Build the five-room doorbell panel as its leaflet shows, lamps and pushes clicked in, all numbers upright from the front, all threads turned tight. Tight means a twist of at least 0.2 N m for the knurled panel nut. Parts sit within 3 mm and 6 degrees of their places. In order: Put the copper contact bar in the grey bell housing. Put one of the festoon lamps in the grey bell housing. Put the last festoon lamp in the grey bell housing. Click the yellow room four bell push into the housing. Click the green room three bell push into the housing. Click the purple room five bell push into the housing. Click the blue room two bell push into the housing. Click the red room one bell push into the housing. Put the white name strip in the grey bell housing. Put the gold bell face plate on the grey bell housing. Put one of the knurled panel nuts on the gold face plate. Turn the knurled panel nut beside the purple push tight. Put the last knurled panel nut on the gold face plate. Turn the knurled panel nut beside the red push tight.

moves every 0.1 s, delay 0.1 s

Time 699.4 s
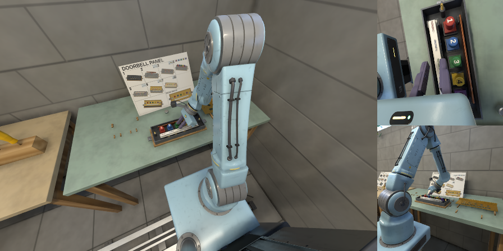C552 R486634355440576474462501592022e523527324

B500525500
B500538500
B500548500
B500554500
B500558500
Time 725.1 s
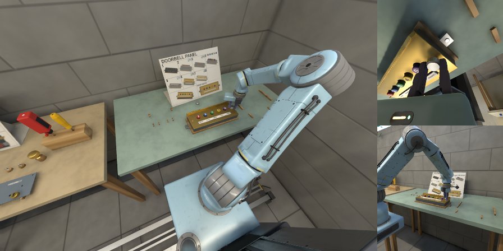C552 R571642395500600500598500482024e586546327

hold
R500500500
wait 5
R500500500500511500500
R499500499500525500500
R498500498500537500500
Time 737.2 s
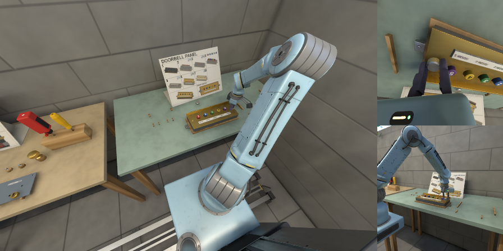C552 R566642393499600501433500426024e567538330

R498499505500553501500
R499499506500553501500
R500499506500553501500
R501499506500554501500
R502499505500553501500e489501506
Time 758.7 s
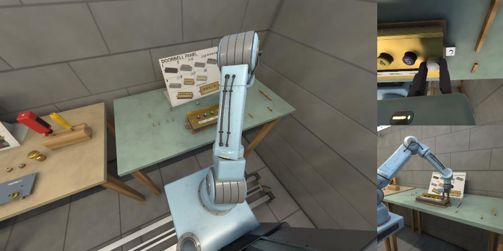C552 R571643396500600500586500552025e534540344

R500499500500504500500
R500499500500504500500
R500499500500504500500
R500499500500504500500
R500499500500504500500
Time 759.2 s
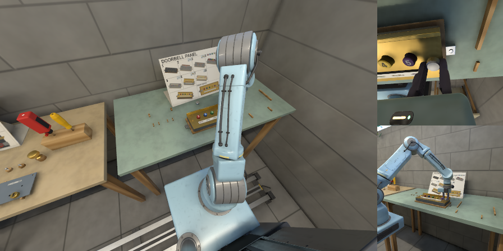C552 R571643396500600500588500547025e534540344

R500499500500504500500
R500499500500504500500
R500499500501504500500
R500499500501504500500
R500499500500504500500
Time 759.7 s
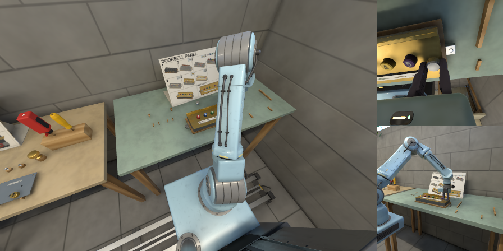C552 R571643396500600501591499542025e533541344

R500499499500504500500
R500499499500505500500
R500499499500508500500
R500499499500510501500
R500499499500510501500
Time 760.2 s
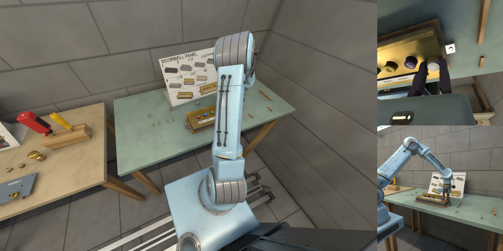C552 R571643396500600501595499532025e532541344

R500499499500510500500
R500499498500510500500
R500499498500510500500e500499499
R500499499500510500500
R500499499500509501500
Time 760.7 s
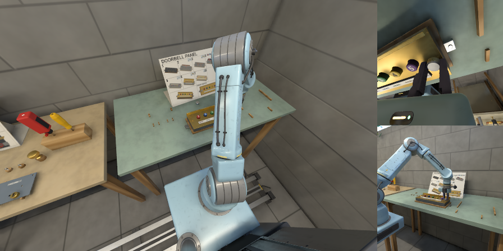C552 R571643395500600501599500515024e531541345

R500499499500506501500
R500499499500505500500
R500499499500505500500
R500499499500504500500
R500499499500504500500
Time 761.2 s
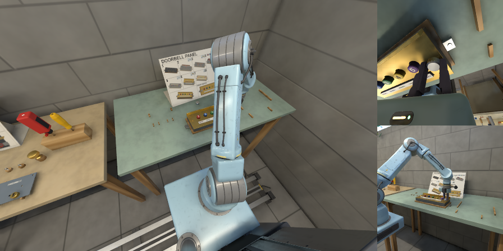C552 R571643395500600501600500506024e530541345

R500500500500499500500
hold
hold
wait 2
R500500500500499500510
R500500500500500500507
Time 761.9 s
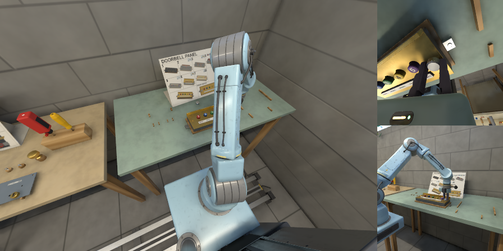C552 R571643395500600501600500505024e530541345

R500500500500500500500
hold
hold
hold
R501498500
R501494500
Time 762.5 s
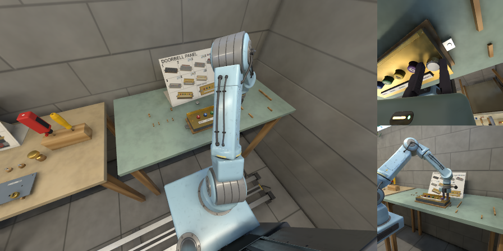C552 R571643395500600501600500506031e530541345

R501490500
R501488500
R500488500500499500500
R497492501500497500500
R491497504500492500500
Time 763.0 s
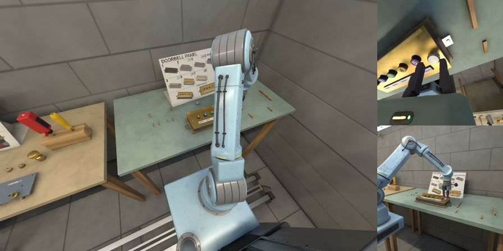C552 R572637395500600501600500507031e530539343

R482499509500483500500
R472499513500473500500
R462500517500465500500
R457500519500460499500
R456500519500458499500
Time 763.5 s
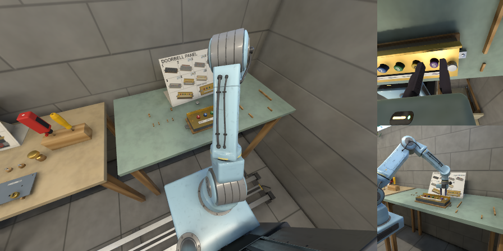C552 R557637402500600501585500552031e527539342

R455500520500457500500
R455500521499457500500
R456500520499457499500
R456501520500458499500
R457500519500460500500
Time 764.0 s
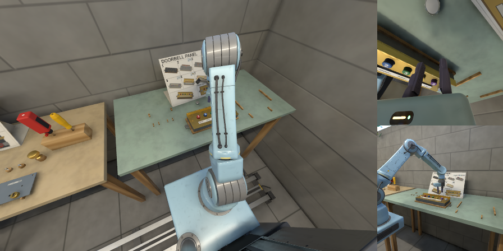C552 R532637413500600500519500598031e523541344

R461500517500463500500
R468501514500470500500
R478505510500479500500e500508508
R488508506500488500500
R496509503
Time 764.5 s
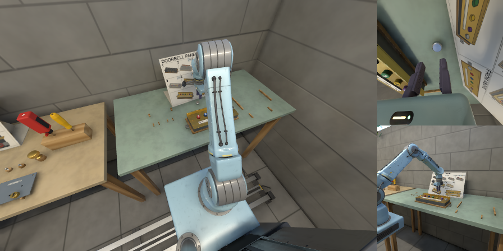C552 R515638420500600499463501593031e520546349

R499508500
hold
hold
hold
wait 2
R500503501501500500509
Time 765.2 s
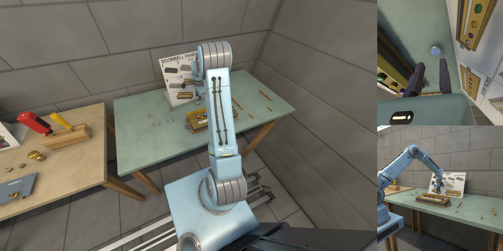C552 R514641421500600499462501592031e519548351

R500507502
R500513502
R500516502
R500518502
R500518501
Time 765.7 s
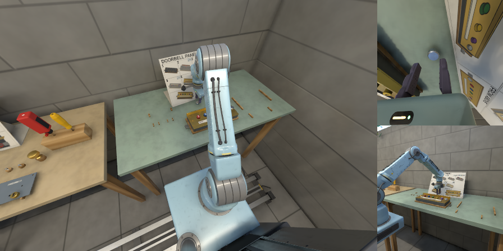C552 R514647422500600500462500592040e519550353

R500516500
R500513499
R501508499
R501504499
hold
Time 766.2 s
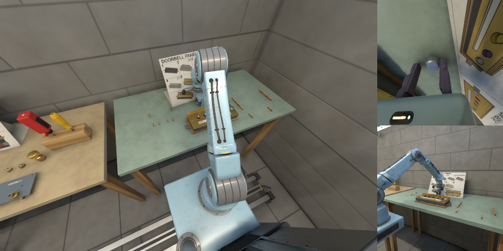C552 R515654421500600500462500592040e519553356

R500500499
hold
hold
hold
R500500500500500500474
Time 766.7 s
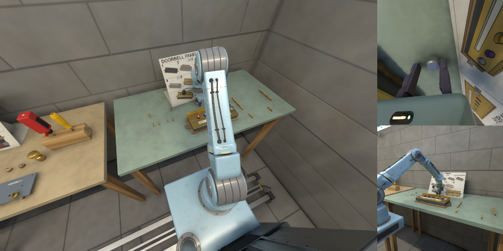C552 R515654421500600500462500592040e519553355

hold
hold
hold
hold
hold
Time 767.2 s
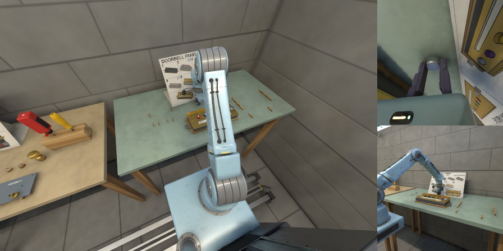C552 R515654421500600500462500592025e519553356

R500497500
R500492500
R500483500
R500473500
R500468498500496500500
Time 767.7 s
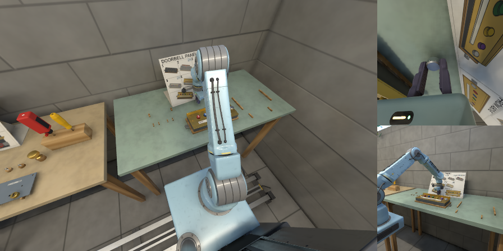C552 R515648421500600500462500592024e519552354

R500469496500490500500
R499476493500482500500
R499485490500471500500
R498493488499463500500
R498498486499459500500
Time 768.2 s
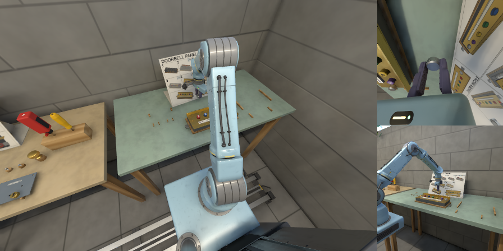C552 R514636417500600501432499573024e522544347

R498500485500457500500
R498500484500456499500
R498500484500455499500
R498500485500455500500
R498500485500456500500
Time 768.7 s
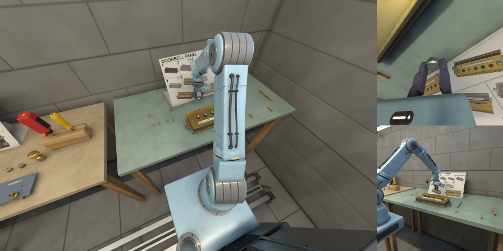C552 R513635408500600500401500489024e530539342

R498500485500457500500e515495493
R498500484500456500500e516495493
R499500484500456500500e514495493
R497500484500455500500
R498500485500456500500
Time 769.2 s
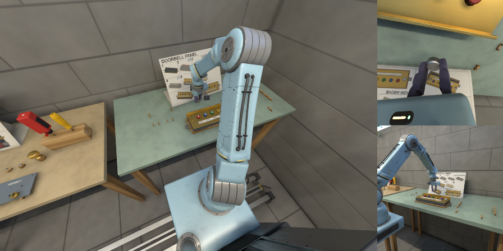C552 R512635401500600500435500424024e536537339

R498500485500456500500
R498501485500456500500
R498501485500457499500
R499500485500457500500
R498499485500457500500
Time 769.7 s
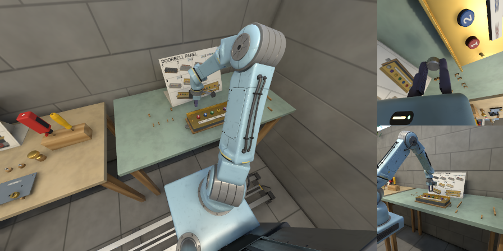C552 R511636391500600500523500403024e543534335

R498500485500457500500
R498500485500456500500
R499500485500456500500e515500496
R498500485500457500500
R498501485500457500500
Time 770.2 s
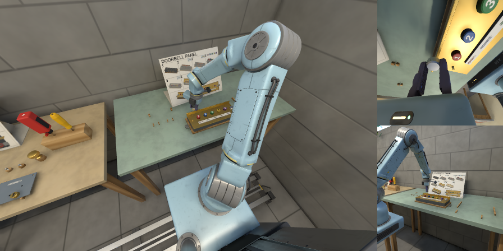C552 R510635384500600501584500446024e548534333

R498501485499457500500
R498500485499456500500
R498500485500457500500
R498500486500459500500
R499501489500467500500
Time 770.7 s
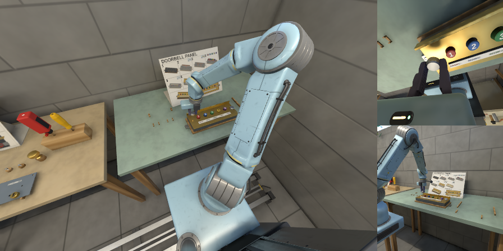C552 R509635375500600501597500525024e555534331

R499501492499476500500e512505502
R499501495499486500500e513507505
R500502498500495500500e509506505
R500502499e506504504
R500501500500500500500
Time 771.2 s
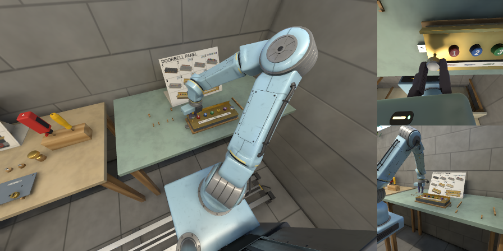C552 R509636372499600500584500555024e561536332

hold
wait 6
R500501500
R500503500
R501504499
R501505498
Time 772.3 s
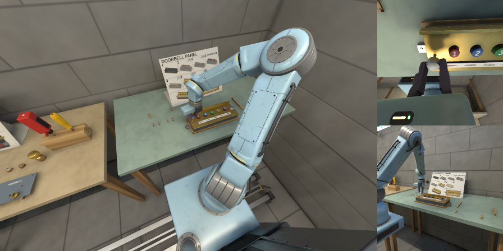C552 R509637372499600500584501554024e561537333

R501505498
R500505499500500499500
R500504499
hold
R500502499
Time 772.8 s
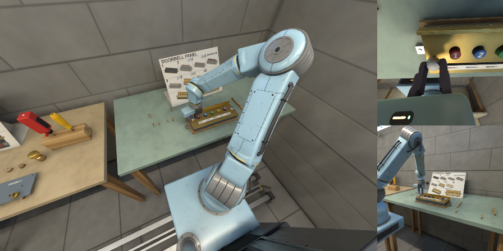C552 R509640371500600500584500554024e561538334

R500503500
R500503500
R501502501
R500502501
R500503501
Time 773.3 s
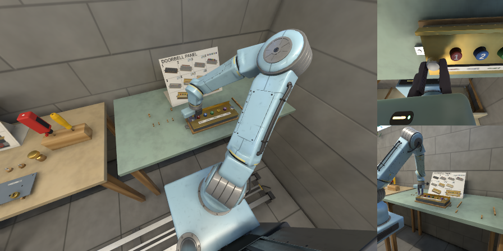C552 R509641371500600500584500555024e561538335

R500503501
R500502501
R500500500
R500500501
hold
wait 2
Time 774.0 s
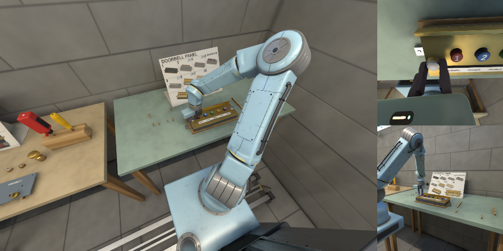C552 R509642371500600500584500554024e561539335

hold
R501500500501511500500
R501500499501524500500
R501500497501538500500
R501500496501549500500
R500500496500553500500
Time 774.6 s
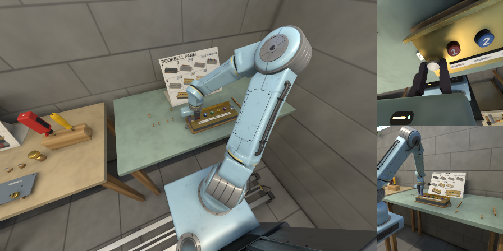C552 R509642370500600500599500513024e558536333

R499500496500553500500
R498500496500553500500
R497500497500555500500
R496500498500554500500
R496500499501554500500
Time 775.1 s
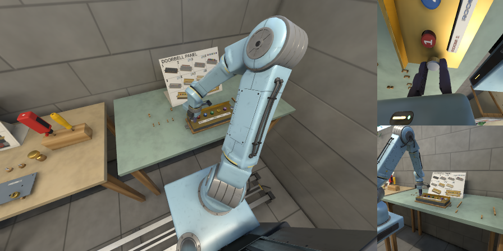C552 R508642367500600499563500422024e547530328

R495500500500555500500
R495500501500554500500e484496496
R495500502500553500500e484497497
R495500503500553500500e484497497
R496500504500554500500e484498497
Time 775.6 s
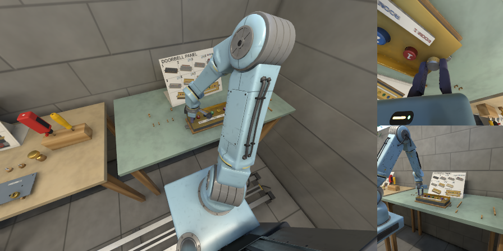C552 R505642367499600499466499406024e537528325

R496500505500554500500e484499498
R497500505500554500500e485499498
R498500506500554500500
R499500506500553500500
R500500506500554501500
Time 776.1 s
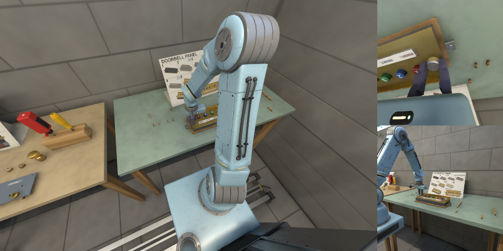C552 R503642369500600500400500492024e527527324

R501500506500554501500
R502500506500554501500
R503500505500554501500
R503500504500553501500
R504500504500553501500
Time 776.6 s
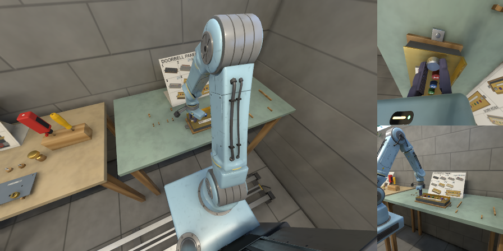C552 R505642372500600500434500575024e521527323

R504500503500553501500
R504500502500553501500
R505500501500554501500e492500497
R504500500501553501500e492500496
R504500499501553501500e489500495
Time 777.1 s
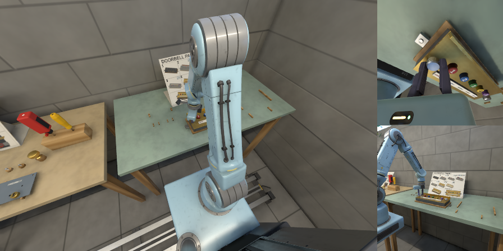C552 R507642372500600500529500596024e515527322

R503500498500554501500e488500495
R502500497500554501500
R501500497500554501500
R500500496500552500500
R500500497500543500500e482502494
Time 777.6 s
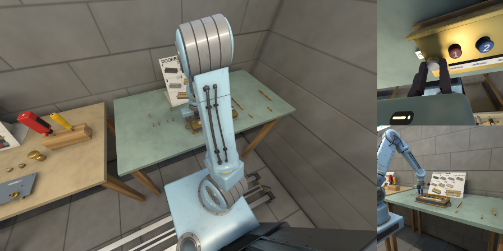C552 R509642370500600500597500524024e508528319

R499500499500530501500e481503495
R499500500500516501500
hold
R499500502501501500500
hold
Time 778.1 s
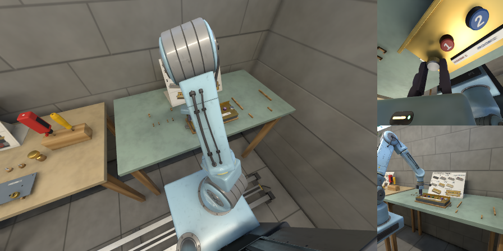C552 R510642369501600500599499486024e501529317

hold
R500500500500500500500
hold
hold
hold
R500500500500499500510
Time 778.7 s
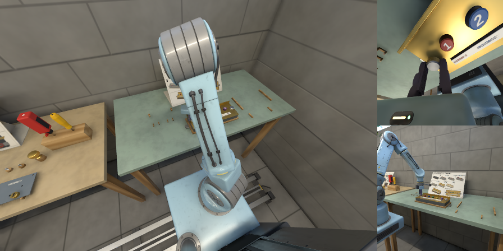C552 R510642369501600500599499485024e501529316

R500500500500500500507
R500500500500500500500
hold
R500500501500499500500
R501500502500490500500e500500501
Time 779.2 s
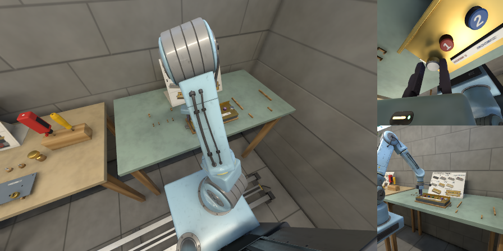C552 R510642369501600500599499486031e501529316

R503500503500478500500
R502500504500465500500
R500500506500453500500
R497500506500448500500
R496500506500447500500
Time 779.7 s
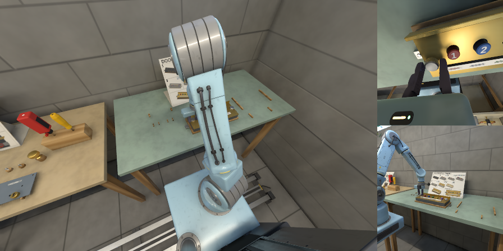C552 R510642371501600500589499545031e505528318

R495500505501446500500
R494500504500447500500
R493499503500447500500
R493500502500446500500
R493500500500446499500
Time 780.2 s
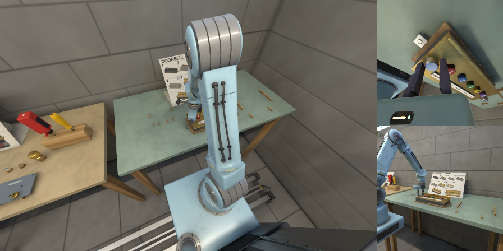C552 R507642373499600500506500600031e512528321

R493500498500447499500
R493500496500447500500
R494500495500448500500
R495500495500447500500
R497500494500446500500
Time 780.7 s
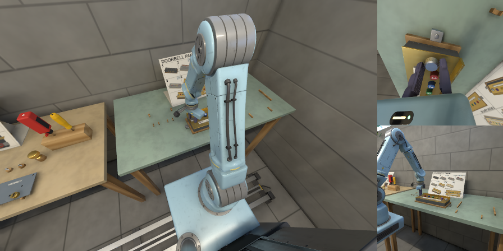C552 R503642371499600500412500548031e519527323

R499500493501447500500
R499500492501446499500
R501500492500446499500
R502500494500447500500
R504500494500448500500
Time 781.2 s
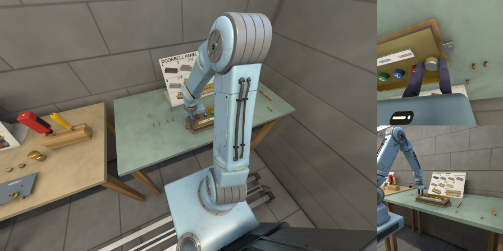C552 R503642368500600500414499449031e526527323

R505500494500447499500
R506500496500446500500e518501503
R507501498500447500500e520502504
R508501499500447500500
R507500499500447500500
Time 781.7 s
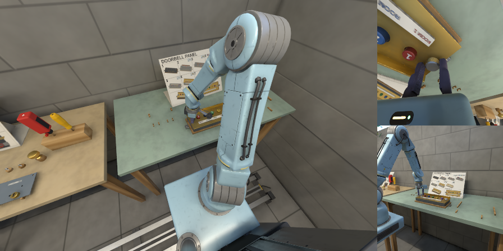C552 R506642366500600500488500401031e534527324

R507500501500447500500
R507500503500446500500
R506500505500447500500
R505500505500447500500
R504501506500447500500
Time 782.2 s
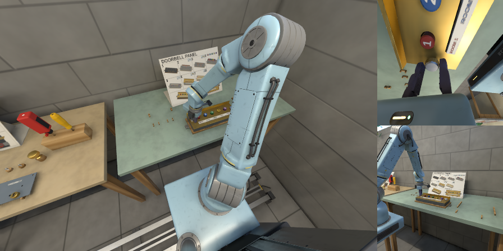C552 R509642367500600500579500439031e544529326

R503501507500447500500e523511511
R501500508500447500500e524513513
R499500507500448500500e521513512
R497500505500456499500e515511510
R497500503500468499500e509508508
